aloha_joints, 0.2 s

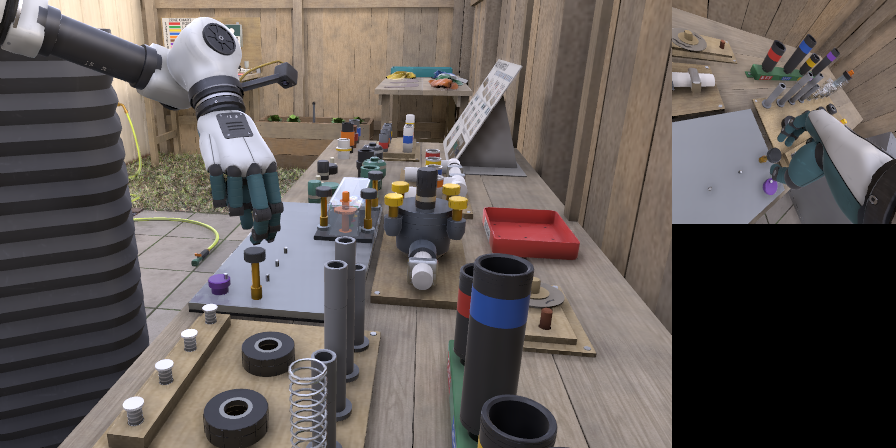R joints -31 60 105 15 -76 110, 273 -575 109, 1 0 -100, 11 -99 0, 36, tips 15 21 124, 24 72 125, 6 73 125, -10 41 66, -22 39 60. Torso joints 450. Base. Camera 127 -1180 326, 36 87 -33, 92 -39 0
[-0.535, 1.041, 1.829, 0.269, -1.334, 1.918, 0.38, 0.015, 0.021, 0.124, 0.024, 0.072, 0.125, 0.006, 0.073, 0.125, -0.010, 0.041, 0.066, -0.022, 0.039, 0.060, 0.450, 0.000, 0.000, 0.000]

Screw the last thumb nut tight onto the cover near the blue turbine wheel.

[-0.558, 1.051, 1.816, 0.272, -1.307, 1.919, 0.38, 0.015, 0.021, 0.124, 0.024, 0.072, 0.125, 0.007, 0.073, 0.125, -0.010, 0.041, 0.066, -0.022, 0.040, 0.059, 0.450, 0.000, 0.000, 0.000]
